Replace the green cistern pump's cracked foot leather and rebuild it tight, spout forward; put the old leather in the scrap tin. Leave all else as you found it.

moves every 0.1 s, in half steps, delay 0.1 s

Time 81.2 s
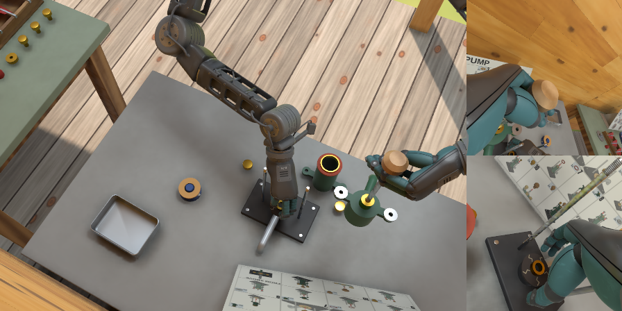C564 R523781355490599498517500402070t515504624i524589625m507589625r490540566e459734444 L555689336419531549545480587000t515447619i523452623m505464618r490456556e654709401

hold
hold
hold
hold
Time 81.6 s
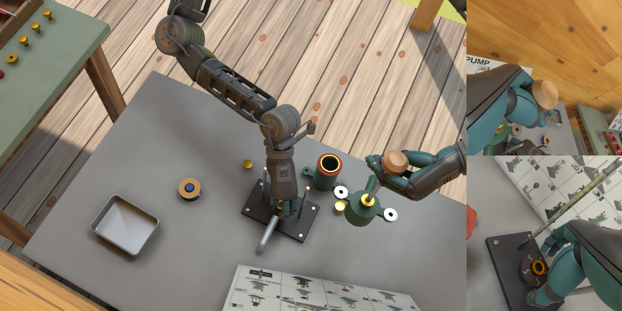C564 R523781355490599498517500402070t515504624i524589625m507589625r490540566e459734444 L555689336419531549545480587000t515447619i523452623m505464618r490456556e654709401

hold
hold
hold
hold
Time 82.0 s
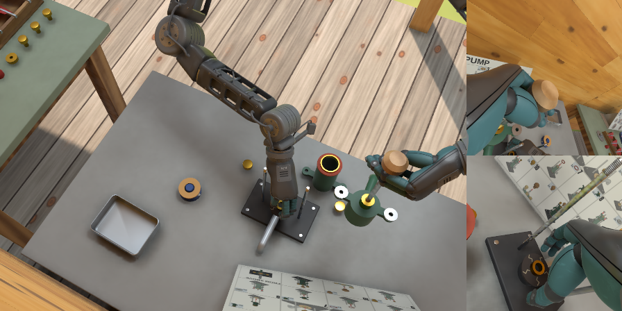C564 R523781355490599498517500402070t515504624i524589625m507589625r490540566e459734444 L555689336419531549545480587000t515447619i523452623m505464618r490456556e654709401

hold
hold
hold
hold
hold
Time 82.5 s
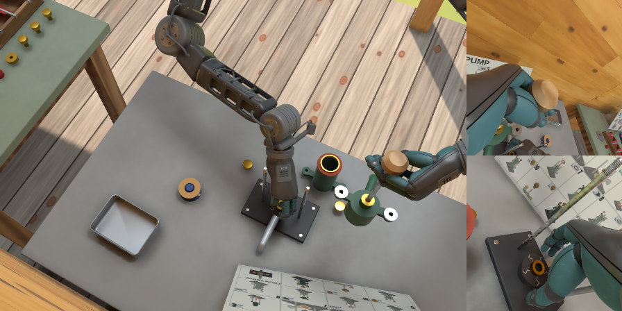C564 R523781355490599498517500402070t515504624i524589625m507589625r490540566e459734444 L555689336419531549545480587000t515447619i523452623m505464618r490456556e654709401

hold
hold
hold
hold
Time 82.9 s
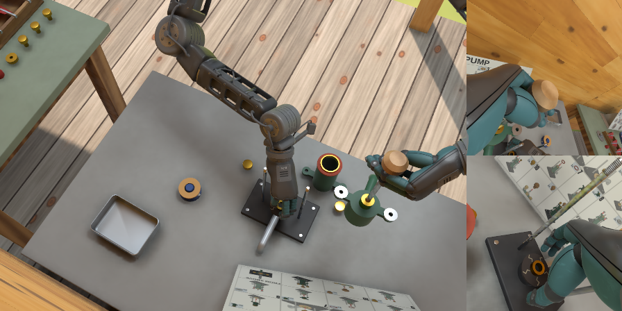C564 R523781355490599498517500402070t515504624i524589625m507589625r490540566e459734444 L555689336419531549545480587000t515447619i523452623m505464618r490456556e654709401

hold
hold
Lt515468475
hold
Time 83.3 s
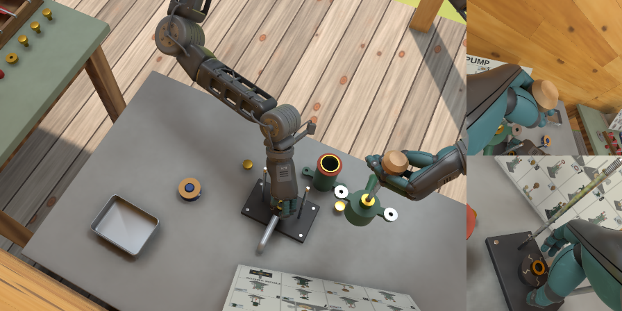C564 R523781355490599498517500402070t515504624i524589625m507589625r490540566e459734444 L555689336419531549545480587000t515447619i523452623m505464618r490456556e654709401

hold
hold
hold
hold
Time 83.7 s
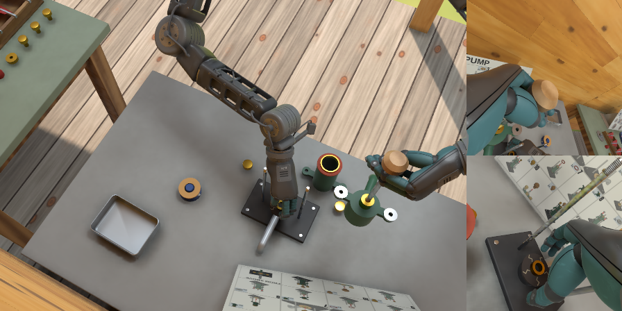C564 R523781355490599498517500402070t515504624i524589625m507589625r490540566e459734444 L555689336419531549545480587000t515447619i523452623m505464618r490456556e654709401

hold
hold
hold
hold
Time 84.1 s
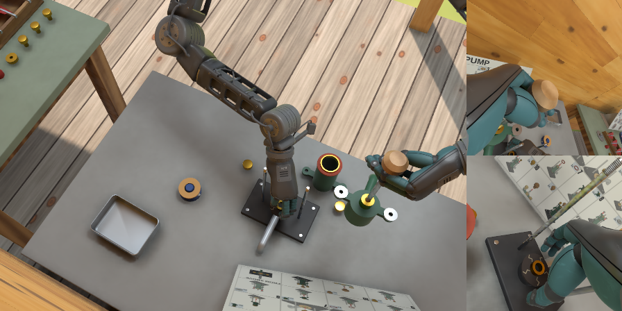C564 R523781355490599498517500402070t515504624i524589625m507589625r490540566e459734444 L555689336419531549545480587000t515447619i523452623m505464618r490456556e654709401

hold
hold
hold
Lt515469476
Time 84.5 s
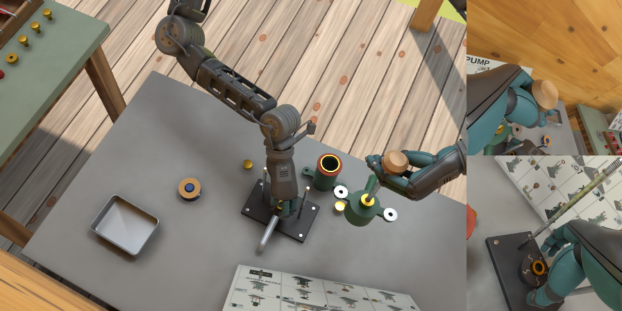C564 R523781355490599498517500402070t515504624i524589625m507589625r490540566e459734444 L555689336419531549545480587000t515447619i523452623m505464618r490456556e654709401

hold
hold
hold
hold
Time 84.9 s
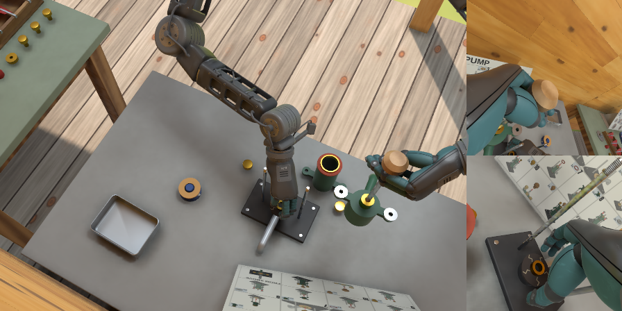C564 R523781355490599498517500402070t515504624i524589625m507589625r490540566e459734444 L555689336419531549545480587000t515447619i523452623m505464618r490456556e654709401

hold
R501504494
R502512487
R503520485
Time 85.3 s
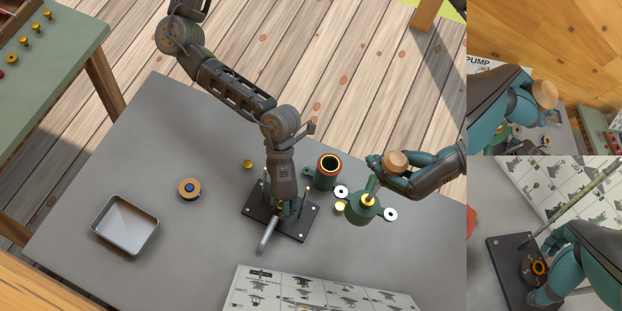C564 R523782354490599498517500402070t515504624i524589625m507589625r490540566e460734444 L555689336419531549545480587000t515447619i523452623m505464618r490456556e654709401

R502526487
R501524494
R501518496
R502510498
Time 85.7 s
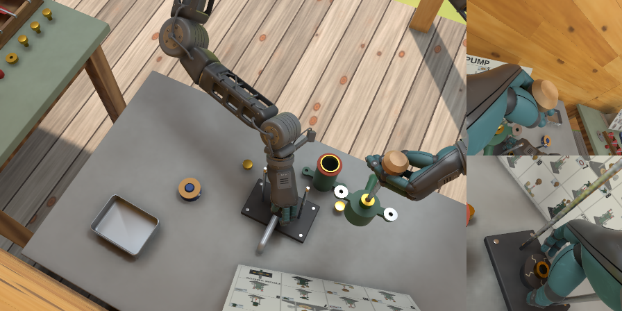C564 R523786352490599498517500402070t515504624i524589625m507589625r490540566e462735444 L555689336419531549545480587000t515447619i523452623m505464618r490456556e654709401

hold
hold
Rt500506500i500494500m500494500
Rt500512500i500488500m500488500
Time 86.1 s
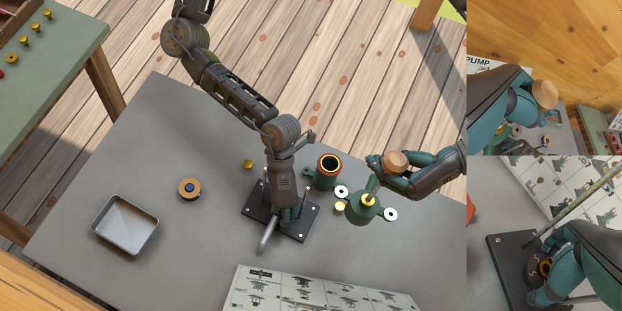C564 R524787352490599498517500402068t515505624i524588625m506588625r490540566e462735444 L555689336419531549545480587000t515447619i523452623m505464618r490456556e654709401

Rt500512500i500488500m500488500
Rt500504500i500498500m500499500
Rt500507499i499499500m500499499r500500498
Rt501511499i499497500m500497499r500500497
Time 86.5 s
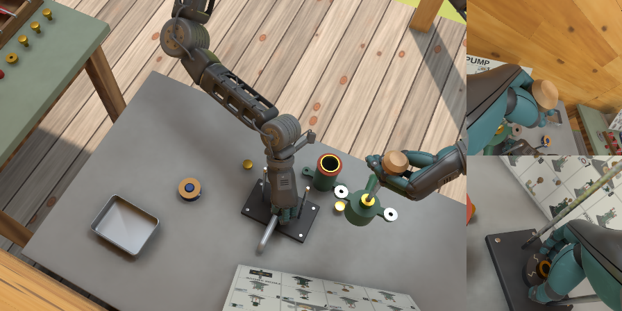C564 R524787352490599498517500402054t515512624i524581625m507582625r490540566e462735444 L555689336419531549545480587000t515447619i523452623m505464618r490456556e654709401

hold
R500494498t501511499i499492499m500493499r500500497
R500488498m500492499r500500497
hold
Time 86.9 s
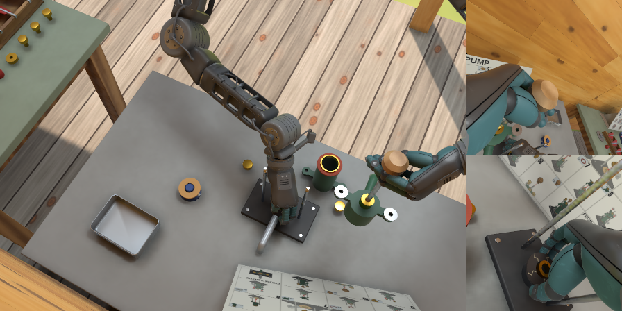C564 R524786352490599498517500402052t515513624i524580625m506581625r490540562e462735444 L555689336419531549545480587000t515447619i523452623m505464618r490456556e654709401

Rm500494499r500500497
hold
hold
R500498498t500512499i500494500r500501497
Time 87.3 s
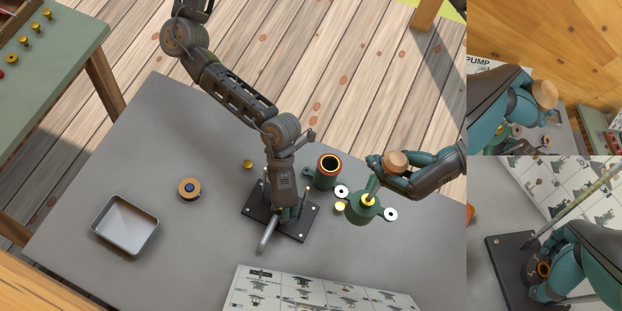C564 R523786352490599498517500402052t515513624i524580625m506581625r490540559e461735444 L555689336419531549545480587000t515447619i523452623m505464618r490456556e654709401

R500488498
R500478502
R499474516r500501499
R497478535
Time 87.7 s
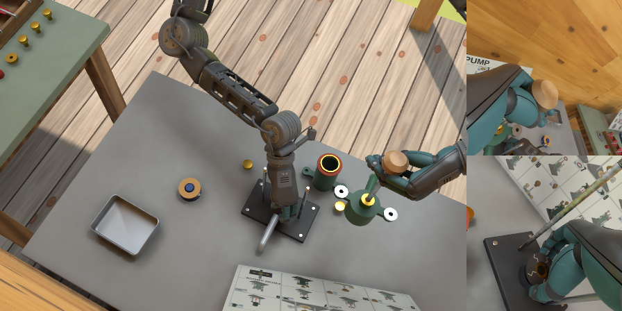C564 R523782354490599498517500402052t515513624i524580626m506581625r490542556e460734444 L555689336419531549545480587000t515447619i523452623m505464618r490456556e654709401

R493488558
R492496577e456512537
R492498587e453512541
R486498588
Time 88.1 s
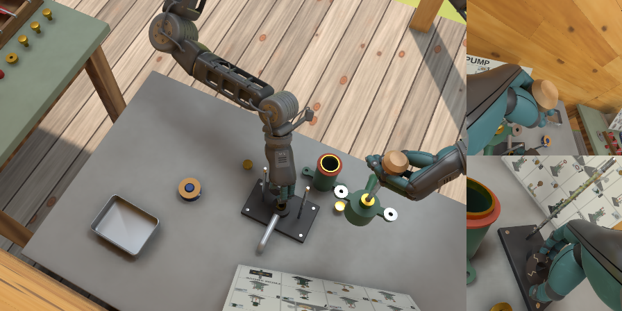C564 R522780368490599498517499402052t515513624i524580626m506581625r490542556e451737451 L555689336419531549545480587000t515447619i523452623m505464618r490456556e654709401

R464494578
R439488566
R415484547
R402484531e425470557
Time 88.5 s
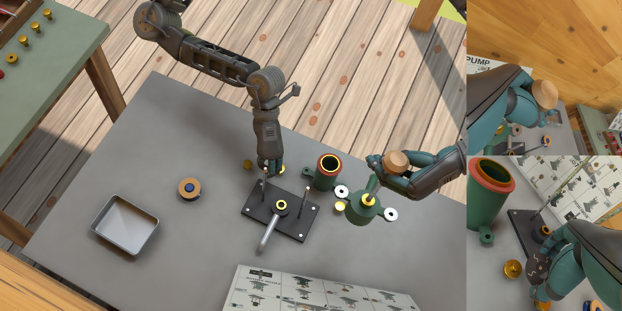C564 R511778383490599498517499402052t515513624i524580626m506581625r490542556e438737463 L555689336419531549545480587000t515447619i523452623m505464618r490456556e654709401

R397488503500498500500
R396492479500496498500
R400498458500494498500
R404500447500494498500
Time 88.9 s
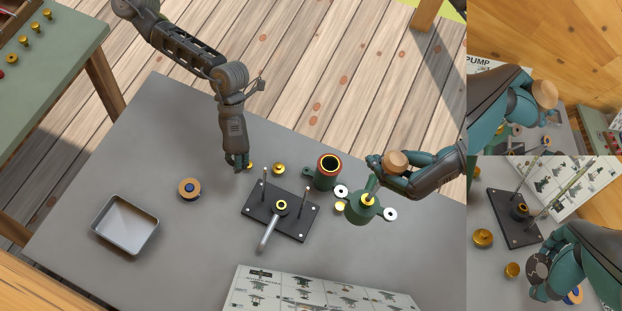C564 R490777380491600497520499402052t515513624i524580626m506581625r490542556e427730472 L555689336419531549545480587000t515447619i523452623m505464618r490456556e654709401

R406502443498494498500
R406502443498496498500
R406502445498496498500
R406502445498494498500e488474492
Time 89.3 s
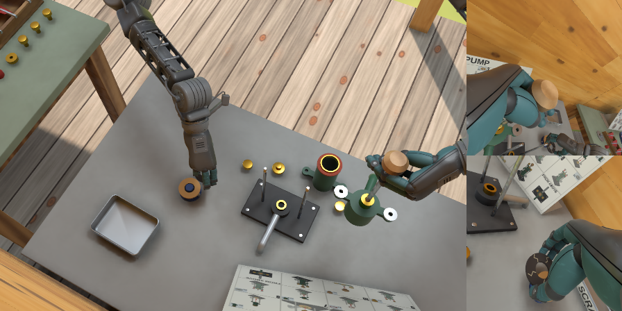C564 R470777369492600496523498403052t515513624i524580626m506581625r490542556e423725473 L555689336419531549545480587000t515447619i523452623m505464618r490456556e654709401

R406502445498494498500
R406502443496496499500
R408502442496496499500
R408504444498494498500
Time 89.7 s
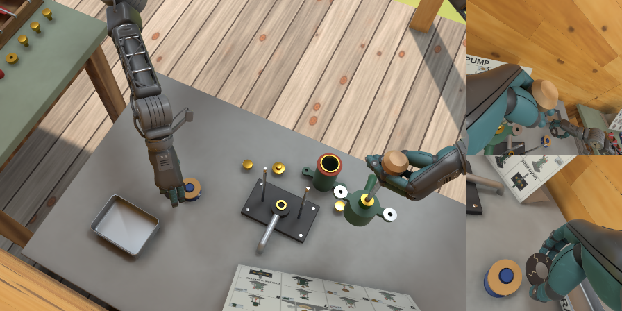C564 R450778357494600494527496404052t515513624i524580626m506581625r490542556e423721469 L555689336419531549545480587000t515447619i523452623m505464618r490456556e654709401

R408500444498494498500
R406502445498494498500
R413502447496496499500
R424502453496496499500
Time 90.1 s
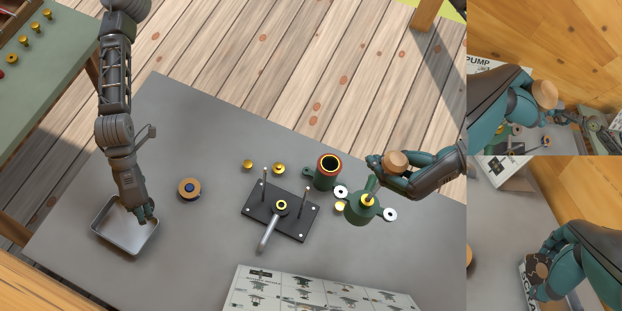C564 R431779346496600492531494405052t515513624i524580626m506581625r490542556e427719460 L555689336419531549545480587000t515447619i523452623m505464618r490456556e654709401

R445500466
R465500478
R482502491
hold
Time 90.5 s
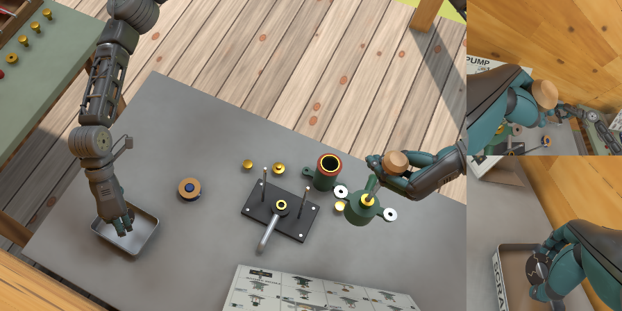C564 R423779341497600491532492405052t515513624i524580626m506581625r490542556e432718454 L555689336419531549545480587000t515447619i523452623m505464618r490456556e654709401

hold
hold
R500500498500498500500
Rt502512499i499494499r500501500
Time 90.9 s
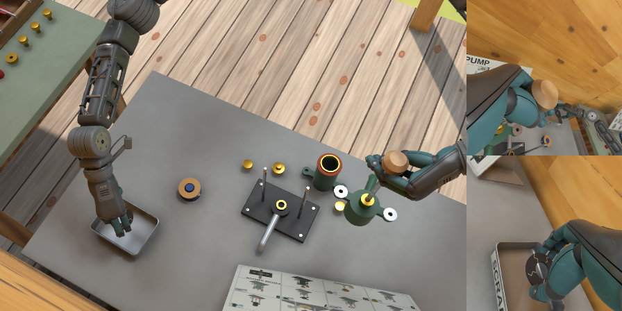C564 R423779341496600491532492406052t515513624i524580626m506581625r490542556e432718453 L555689336419531549545480587000t515447619i523452623m505464618r490456556e654709401

hold
R502498498
hold
R500504498502500500500
